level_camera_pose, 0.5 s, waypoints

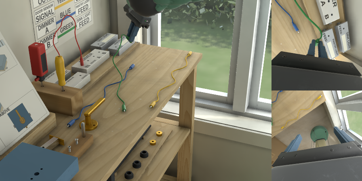R 280 454 1656, 0 100 0, 66 0 75, 110. L -35 696 1747, -37 93 1, -48 -20 85, 12. Camera 795, -1 48 88, 100 2 0
R570614664500600500566500575110 L491674687463593501452480585012

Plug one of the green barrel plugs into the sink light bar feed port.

L470674703429570492480492598000
